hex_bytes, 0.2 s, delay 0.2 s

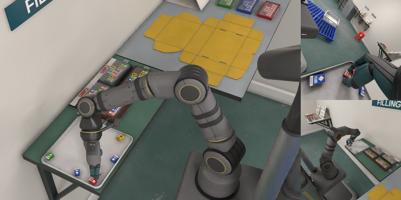R -157 1012 663, 0 100 0, 1 0 -100, 13, tips 13 21 104, 13 58 105, 5 37 62. Base. Camera 1829, 1 72 69, 100 -1 0

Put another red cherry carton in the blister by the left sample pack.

800800800800800800EF18008347F68007E6800800800800800800800
